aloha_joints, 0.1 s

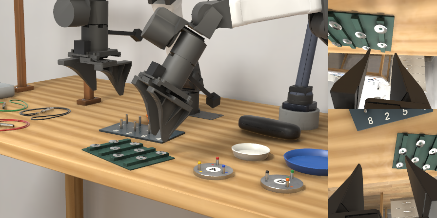R joints 2 25 74 81 91 0, 400 -294 119, 0 -2 -100, -3 100 -2, 75. L joints 47 50 51 48 99 20, 450 -108 58, 46 -27 -85, 43 90 -5, 40. Camera 1304 508 350, -79 -57 -22, -58 81 2
[0.827, 0.869, 0.887, 0.844, 1.727, 0.354, 0.53, 0.027, 0.438, 1.295, 1.406, 1.588, -0.004, 1.00]

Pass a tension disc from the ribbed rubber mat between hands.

[0.850, 0.896, 0.887, 0.837, 1.747, 0.353, 0.53, 0.027, 0.438, 1.295, 1.406, 1.588, -0.004, 1.00]
